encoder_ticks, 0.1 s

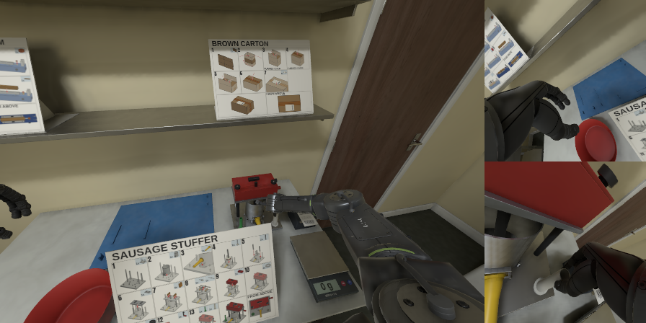R joints 59 45 -99 61 36 -54 107, 560 -438 113, 1 -2 -100, 53 -85 2, 9, tips 12 25 105, 13 54 105, 5 38 53, -9 36 47, -18 35 43. L joints 115 69 -93 118 79 -80 51, 492 269 551, -1 0 -100, -100 0 1, 36, tips 13 -15 104, 20 -64 106, 5 -64 105, -8 -34 55, -18 -33 50. Torso joints 936. Base. Head -25 35. Camera 134 -38 824, 74 -35 -57, -43 -90 0
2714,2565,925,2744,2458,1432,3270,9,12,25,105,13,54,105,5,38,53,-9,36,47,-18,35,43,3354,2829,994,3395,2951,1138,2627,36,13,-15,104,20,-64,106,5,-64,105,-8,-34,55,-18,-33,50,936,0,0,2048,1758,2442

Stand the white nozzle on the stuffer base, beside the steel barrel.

2714,2565,925,2743,2458,1433,3270,0,14,34,102,14,46,102,5,38,53,-9,36,46,-18,35,43,3354,2829,994,3395,2951,1138,2627,37,13,-14,104,20,-64,105,5,-64,105,-8,-34,55,-18,-33,50,936,0,0,2048,1760,2442
